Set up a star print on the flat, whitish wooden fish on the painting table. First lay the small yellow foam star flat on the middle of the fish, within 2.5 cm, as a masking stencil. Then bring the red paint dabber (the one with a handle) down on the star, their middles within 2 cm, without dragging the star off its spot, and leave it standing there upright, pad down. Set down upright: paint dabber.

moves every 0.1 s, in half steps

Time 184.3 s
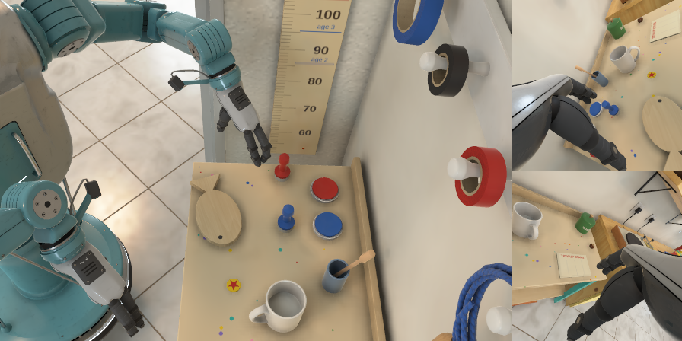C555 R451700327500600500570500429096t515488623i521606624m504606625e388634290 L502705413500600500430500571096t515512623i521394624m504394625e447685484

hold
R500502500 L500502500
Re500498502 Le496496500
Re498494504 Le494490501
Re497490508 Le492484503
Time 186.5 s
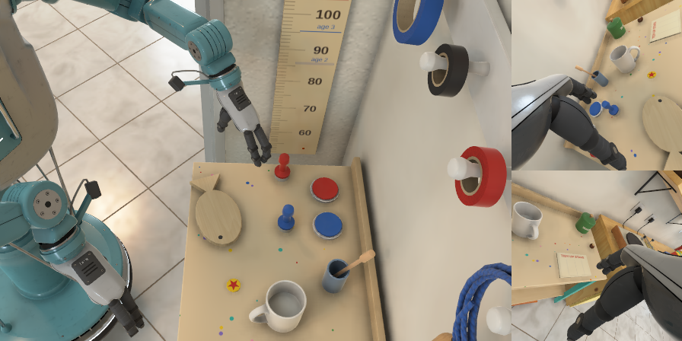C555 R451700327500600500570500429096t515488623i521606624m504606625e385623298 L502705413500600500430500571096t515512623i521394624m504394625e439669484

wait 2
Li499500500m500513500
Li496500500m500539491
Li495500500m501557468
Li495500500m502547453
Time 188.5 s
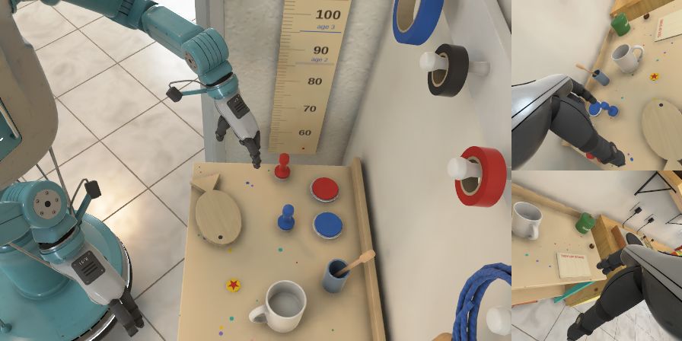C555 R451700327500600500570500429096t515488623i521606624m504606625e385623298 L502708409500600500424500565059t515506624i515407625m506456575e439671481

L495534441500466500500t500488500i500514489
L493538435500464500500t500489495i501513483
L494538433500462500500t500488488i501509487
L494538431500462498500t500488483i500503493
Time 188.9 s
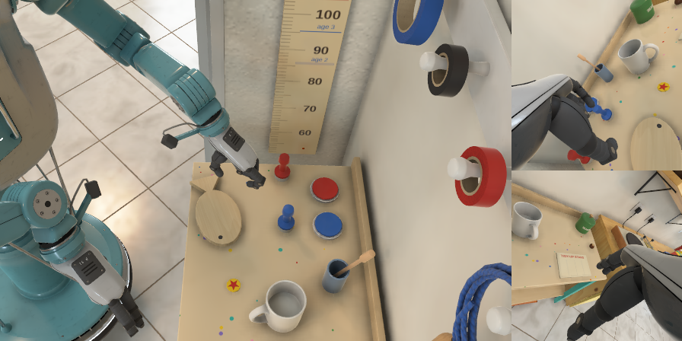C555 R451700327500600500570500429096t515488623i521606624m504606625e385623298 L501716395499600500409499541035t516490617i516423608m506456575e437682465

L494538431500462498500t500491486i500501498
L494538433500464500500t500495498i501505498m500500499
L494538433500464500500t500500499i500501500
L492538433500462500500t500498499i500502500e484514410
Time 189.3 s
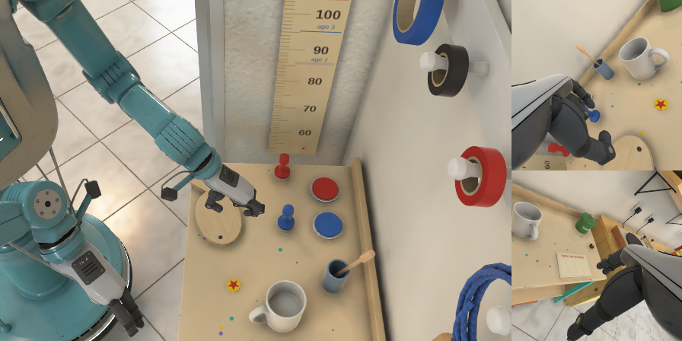C555 R451700327500600500570500429096t515488623i521606624m504606625e385623298 L499725380499600500401499515028t516484609i516425607m506456574e434690445

L492538431500462498500t501492496i501505499m500500497e501504420
L492538433500464498500t500499498i500498501m500500501e518496430
L494538433500464500500m500500501e526490431
L495536435500464500500e530484429
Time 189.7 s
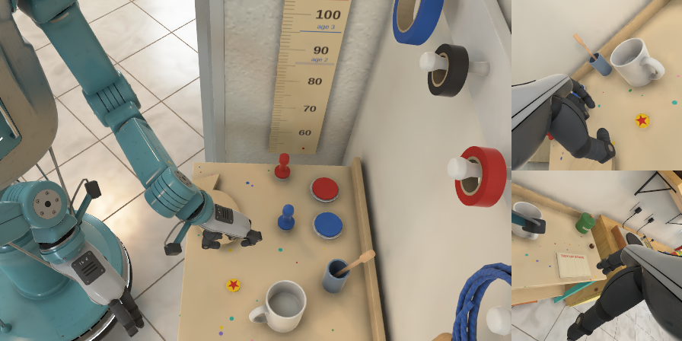C555 R451700327500600500570500429096t515488623i521606624m504606625e385623298 L498733365499600500401500487026t516482607i516424608m506456574e436690428

L495534441500466500500i500499500e530482433
L495526455500474500500e524482448
L496516469498484500500e518484466
L498506486498492500500e512490485
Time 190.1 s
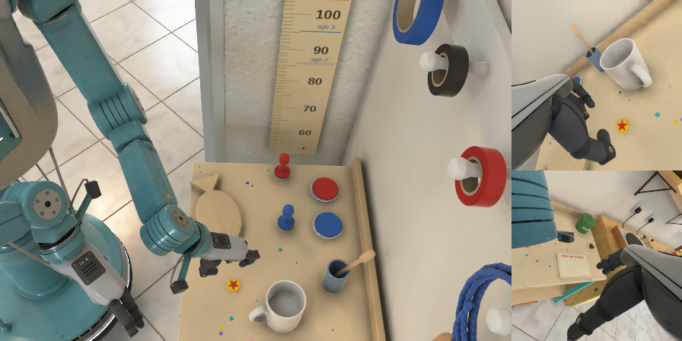C555 R451700327500600500570500429096t515488623i521606624m504606625e385623298 L497738357500600500404500470027t516483607i516424608m506456574e442686416

hold
hold
L500500500500500500500
L502504500
L506524501e514496502
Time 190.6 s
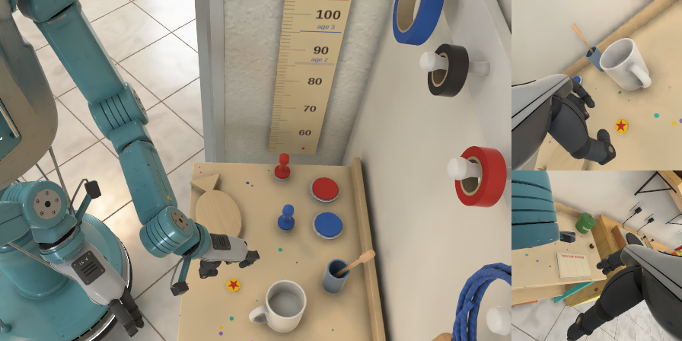C555 R451700327500600500570500429096t515488623i521606624m504606625e385623298 L497738356500600500405500470027t516483607i516424608m506456574e443685416

L512548503e518494500
L517570506e511494491
L515580506e502492480
L509570505e501492478
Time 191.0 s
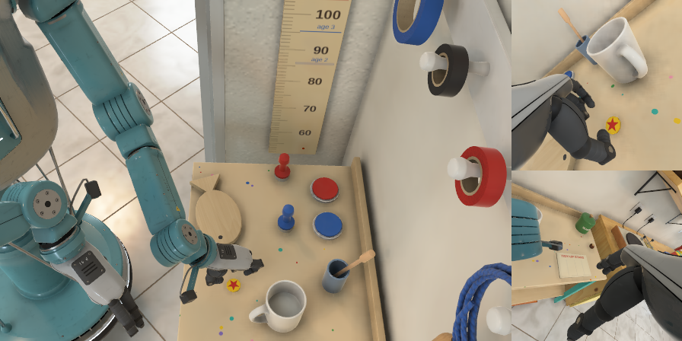C555 R451700327500600500570500429096t515488623i521606624m504606625e385623298 L500752358500600500405500470027t516483607i516424608m506456574e445684414

L504550500
L500536500
L500524500
L500512500
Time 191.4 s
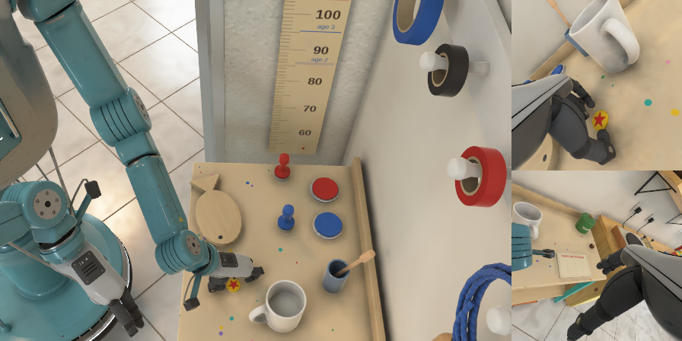C555 R451700327500600500570500429096t515488623i521606624m504606625e385623298 L501760358500600500405500470027t516483607i517424607m506456574e445682410

hold
Lt501500500
Li499499501
L498506502t502497500i500502501
Lt501495500i500505501
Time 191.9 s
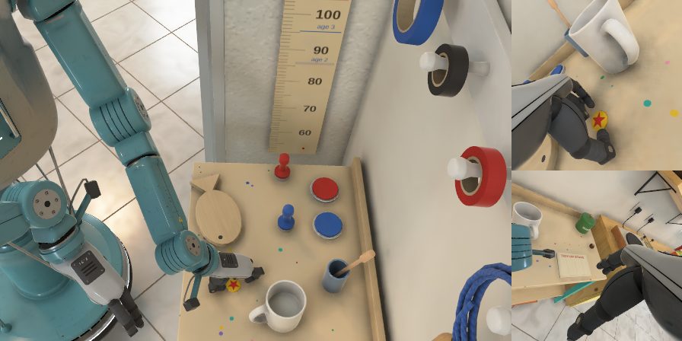C555 R451700327500600500570500429096t515488623i521606624m504606625e385623298 L501760358501600500405500470026t516481606i516425607m506456574e445682409

Lt501495500
Li500505500
Lt500501500i501505500
L498506502t500503500i501505500
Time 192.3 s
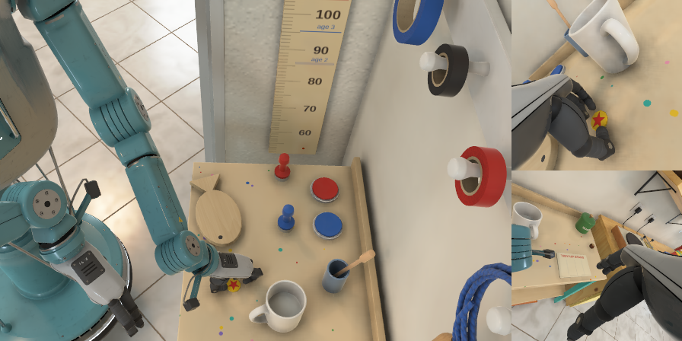C555 R451700327500600500570500429096t515488623i521606624m504606625e385623298 L501760358501600500405500470020t516478606i517431607m506456574e445682409

hold
Li500504501
Li500504501
Li500504501
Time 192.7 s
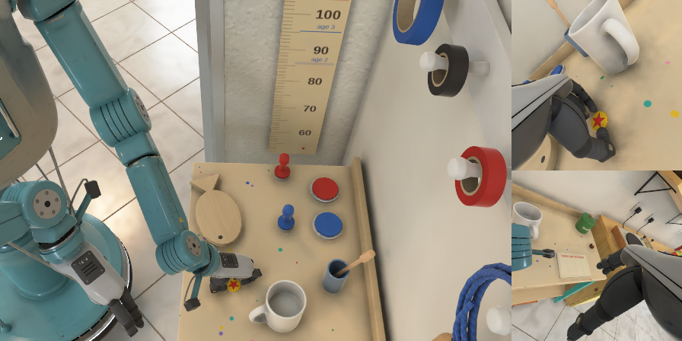C555 R451700327500600500570500429096t515488623i521606624m504606625e385623298 L501760358500600500405500470019t516480606i518435607m506456574e445682409

Li500504501
Li500504500
Li501504500
Lt500499500i500501500
Lt500497499i500502499m500500499
Li500503499m500500497
L496504502t500497500
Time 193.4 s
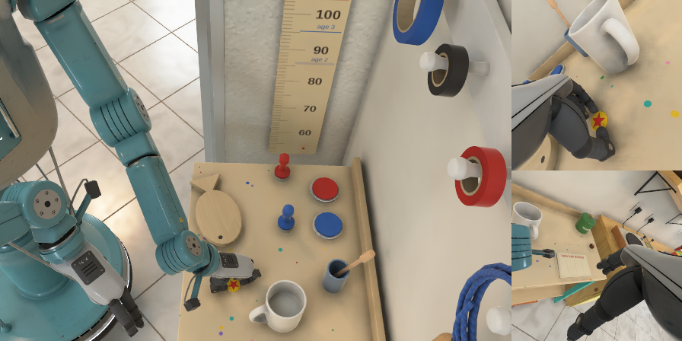C555 R451700327500600500570500429096t515488623i521606624m504606625e385623298 L501760358500600500405500470017t516479606i518438607m506456572e445682409

L496496502m500500497
L498488502m500500497
L500480502t500497499i501505499m500500497
L500476502
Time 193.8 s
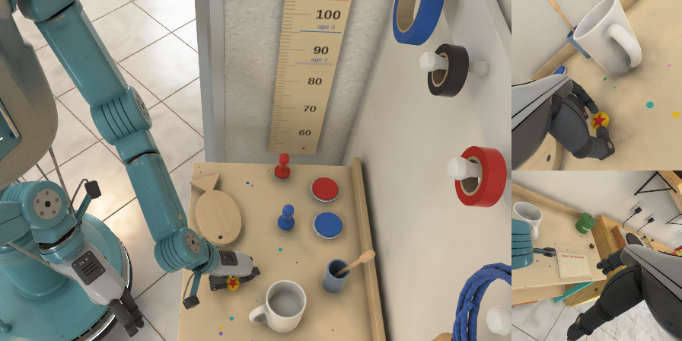C555 R451700327500600500570500429096t515488623i521606624m504606625e385623298 L501758358500600500405500470016t516478607i518438608m506456569e445683411

L500470500i501505498m500500497
L500466500
L500478500
Lm500499498
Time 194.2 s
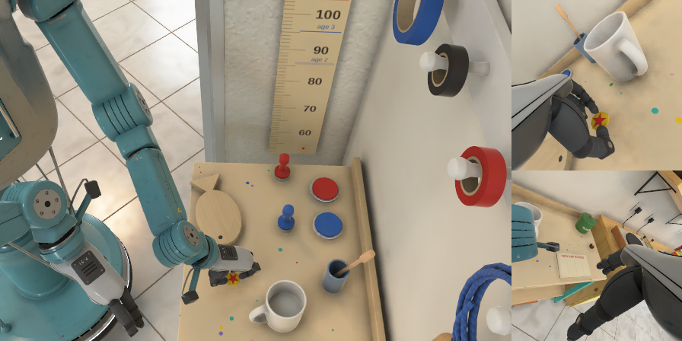C555 R451700327500600500570500429096t515488623i521606624m504606625e384623298 L501752358500600500405500470015t517477607i518438608m506456566e445684414

hold
hold
L496488518500496500500
L491478539500494500500
L486478565500490500500
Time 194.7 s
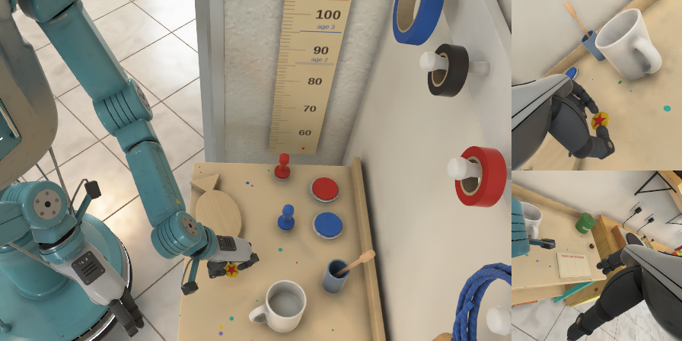C555 R451700327500600500570500429096t515488623i521606624m504606625e385623298 L499749363500600500406500467016t517477607i518438608m506455565e444685418

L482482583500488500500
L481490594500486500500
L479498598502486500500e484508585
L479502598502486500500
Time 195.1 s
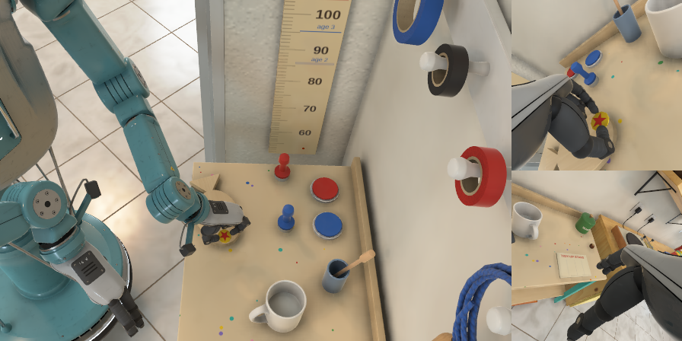C555 R451700327500600500570500429096t515488623i521606624m504606625e384623298 L495747383500600500409500458016t517477607i518438608m506455565e440688436

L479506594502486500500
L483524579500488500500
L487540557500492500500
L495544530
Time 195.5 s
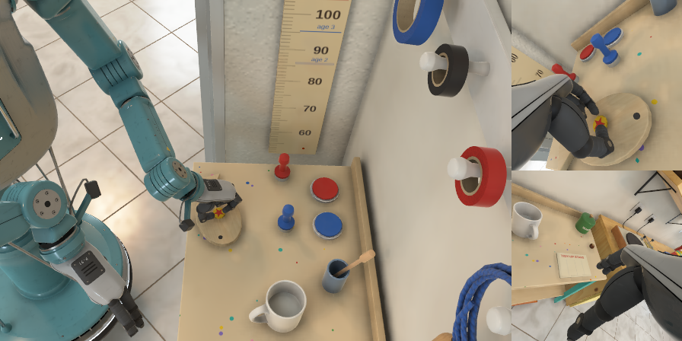C555 R451700327500600500570500429096t515488623i521606624m504606625e384623298 L491753398500600500413500451012t517476606i519442606m506455565e435688449

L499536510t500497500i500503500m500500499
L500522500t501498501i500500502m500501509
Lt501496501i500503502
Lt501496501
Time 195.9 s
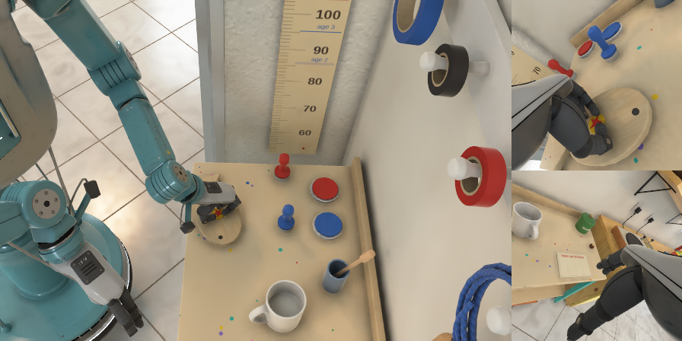C555 R451700327500600500570500429096t515488623i521606624m504606625e384623298 L492756399501600500413500451006t517472606i519445607m507456573e435689448

Lt501496500i500503501
L498504502t501499500i499491501
L496486502t500506501i498481501
L496460500t499513501i497476499
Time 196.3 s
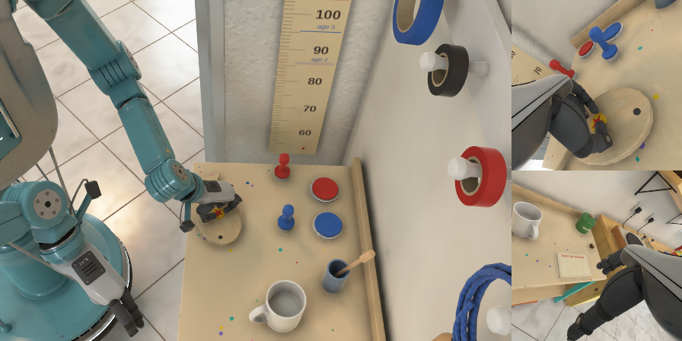C555 R451700327500600500570500429096t515488623i521606624m504606625e385623298 L491753399500600500413500451013t517473606i518434608m506456574e434689449

L494434495t499511501i498483499e510494515
L491424495i499494500
L491438495i500500501
L493458495i500502501
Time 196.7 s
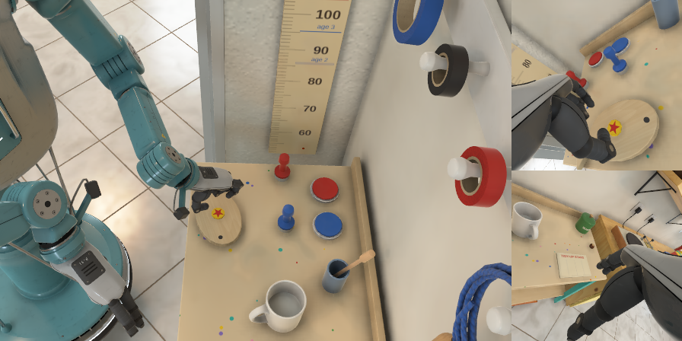C555 R451700327500600500570500429096t515488623i521606624m504606625e385623298 L489740398501600500413500451027t517481607i516423607m506456574e436688452

L496478498
Li500501500
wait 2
Lt500500501i500499502m500500501
Lt501504508i500493510m499500512
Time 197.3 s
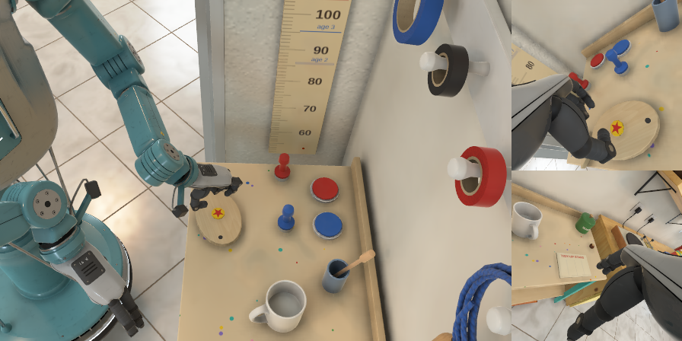C555 R451700327500600500570500429096t515488623i521606624m504606625e385623298 L489738398500600500413500451026t517482607i516424608m506456574e436688452

Lt503514515i501482517m498487534
Lt499524515i505475514m499457548
Lt498524509i506481507m501442538
Lt500517502i506492501m502456517
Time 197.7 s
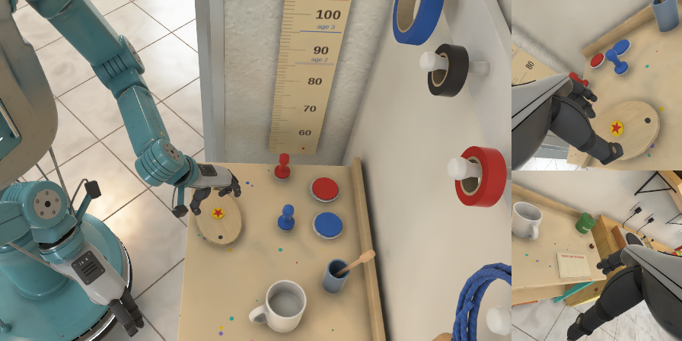C555 R451700327500600500570500429096t515488623i521606624m504606625e385623298 L489738398500600500413500451079t517504624i520398625m505421623e436688452

Lt498508499i504496499m502475501
Lt499504499m500489499
hold
hold
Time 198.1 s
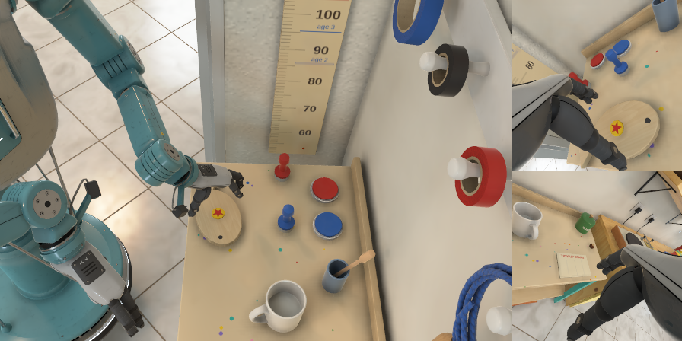C555 R451700327500600500570500429096t515488623i521606624m504606625e385623298 L489738398500600500413500451096t516512623i524396625m506395625e436688452

L511484509t499496501i500504500m500508500
L524470521t499490501i500510500m500513500
L542462535t499488501i500510500m500513500
L559462547t500487500i500507499m500512500
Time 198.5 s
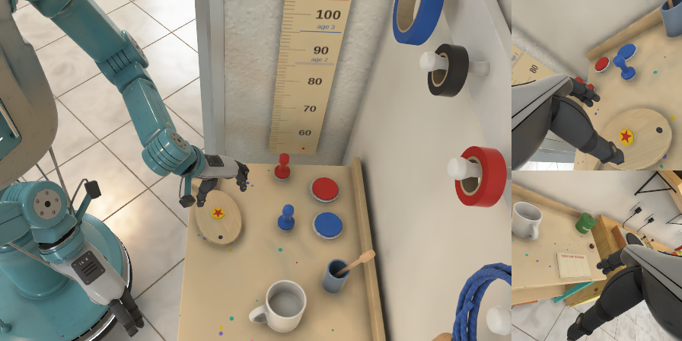C555 R451700327500600500570500429096t515488623i521606624m504606625e385623298 L494732402500600500413500451082t515503624i523406626m506406625e438686455

L570472556t500488500i500507499m500512500e536474536
L573486561t500488500i500511500m500512500e534472536
L575494563t500487500i500511500m500512500e531472532
L575494561t500489500i500512500m500505500e527472527
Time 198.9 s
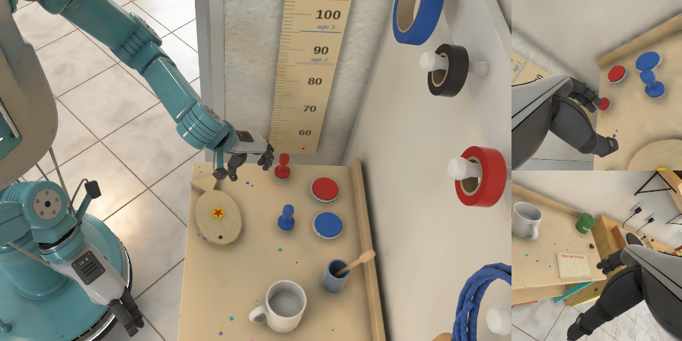C555 R451700327500600500570500429096t515488623i521606624m504606625e384623298 L510729415500600500413500451055t515489624i523417626m506420625e445680463

L572496559t500497500i500505500m500504500e526474523
L564498554t500498500i500505500
L550498540t500501500i500501500
L533498526t500495500i500503500m500502500
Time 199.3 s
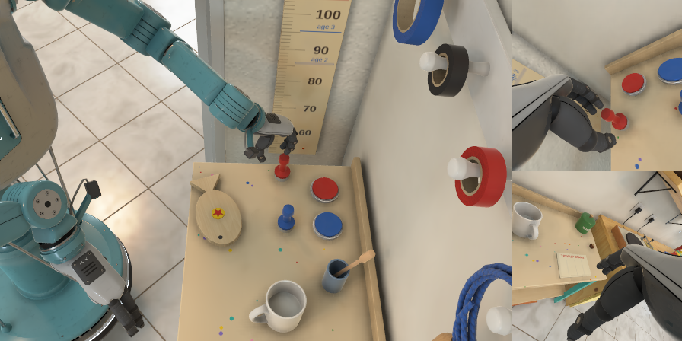C555 R451700327500600500570500429096t515488623i521606624m504606625e384623298 L523728426500600500413500451045t515484624i523424626m506424625e450676467

L517498512t500501500i500501500m501500500
Lt500496500i500503500m500502500
Lt500499500i501500500m501500500
Lt500499500
L502502502i500499500m500499500
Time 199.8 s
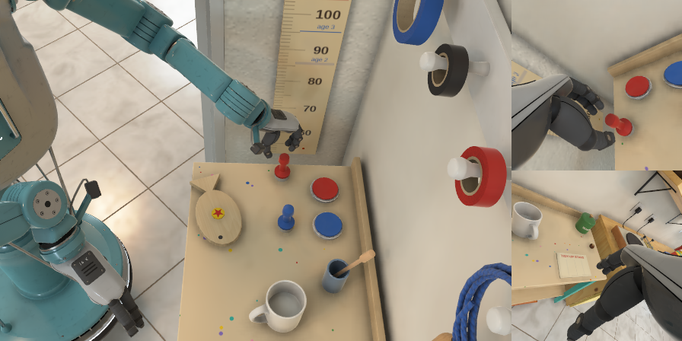C555 R451700327500600500570500429096t515488623i521606624m504606625e385623298 L525728427500600500413500451041t515481624i524426626m507425625e451675467

L511512507
L521524512
L521540512
L515554510
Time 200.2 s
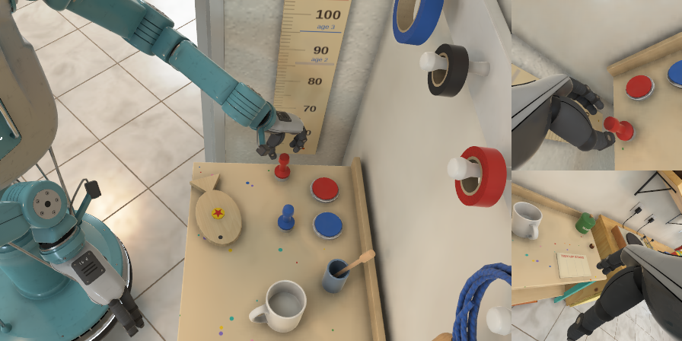C555 R451700327500600500570500429096t515488623i521606624m504606625e384623298 L529733430500600500413500451042t515482624i524425626m506424625e451675465

L507556505
L502550500
L500540500
L500528500500500500500
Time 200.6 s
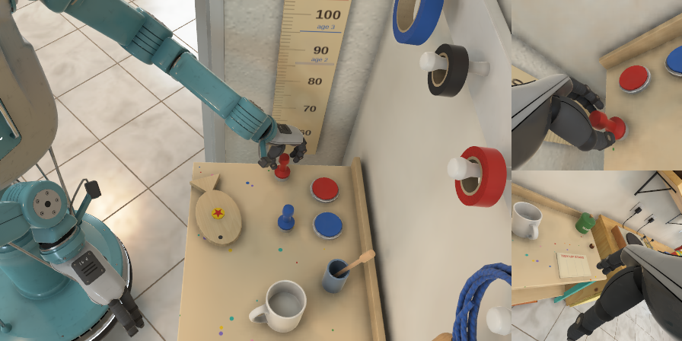C555 R451700327500600500570500429096t515488623i521606624m504606625e385623298 L529744430500600500413500451042t515482624i524425626m506424625e451678461

L500514500
hold
hold
hold
Lt500495500i500505500m500505500
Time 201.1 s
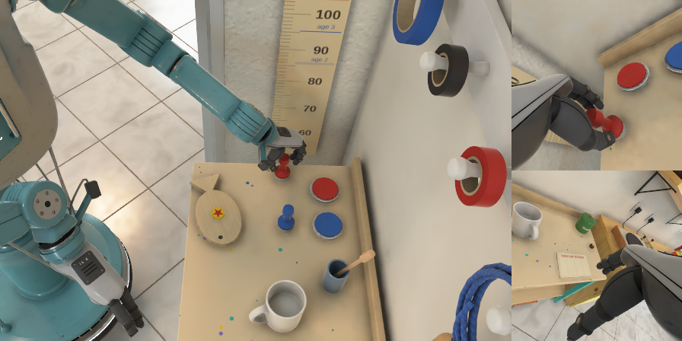C555 R451700327500600500570500429096t515488623i521606624m504606625e384623298 L529745430500600500413500451042t515482624i524425626m506424625e450678461

hold
Lt500495500i500505500
Lt500495500i500506500m500505500
Lt500496500i500506500
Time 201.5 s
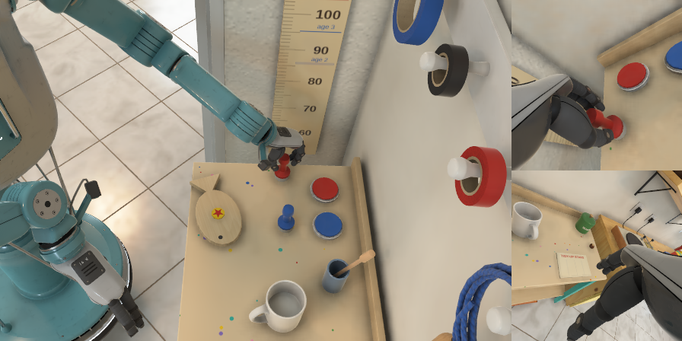C555 R451700327500600500570500429096t515488623i521606624m504606625e384623298 L529745430500600500413500451031t515476625i524431626m506430625e450678461

Lt500496500i500506500m500505500
Lt500495500i500506500m500505500
Lt500495500i500506500m500505500
Lt500495500i500506500m500505500
